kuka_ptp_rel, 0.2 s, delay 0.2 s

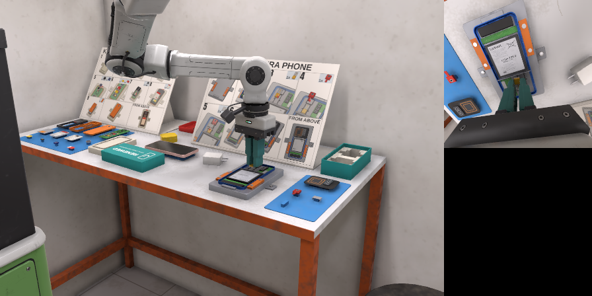R joints -63 61 113 119 -54 -87 -54, 623 -42 45, 0 0 -100, 16 99 0, 11. Torso joints 484. Base. Camera -297 -547 432, 79 52 -32, 55 -84 -1

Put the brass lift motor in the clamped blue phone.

PTP_REL {A1 -0.36, A2 -0.10, A3 -0.11, A4 -0.23, A5 -0.20, A6 0.18, A7 -0.08}
GRIP(0.0)
